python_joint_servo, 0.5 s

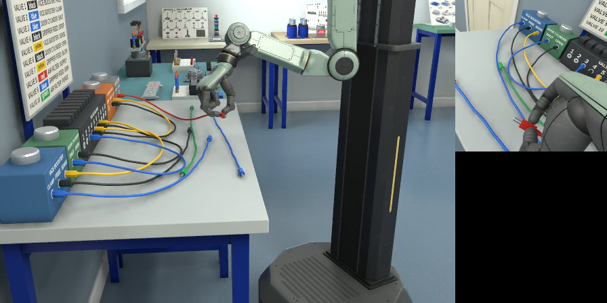R joints 26 -10 122 27 -87 -19, 450 -44 942, -8 26 -96, 100 5 -7, 1, tips 22 40 129, 24 68 131, 8 53 79, -13 51 70. Torso joints 768. Base. Camera 1066 1243 1357, -42 -84 -35, -89 45 -1
arm.servo_j([0.450, -0.180, 2.129, 0.466, -1.517, -0.327])
arm.gripper.move(0.001)
arm.move_thumb(0.022, 0.040, 0.129)
arm.move_index(0.024, 0.068, 0.131)
arm.move_middle(0.008, 0.053, 0.079)
arm.move_ring(-0.013, 0.051, 0.070)
torso.move(0.768)
base.move(0.000, 0.000, 0.000)

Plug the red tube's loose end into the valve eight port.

arm.servo_j([0.446, -0.153, 2.170, 0.424, -1.557, -0.240])
arm.gripper.move(0.000)
arm.move_thumb(0.023, 0.048, 0.125)
arm.move_index(0.025, 0.060, 0.127)
arm.move_middle(0.008, 0.053, 0.080)
arm.move_ring(-0.013, 0.050, 0.070)
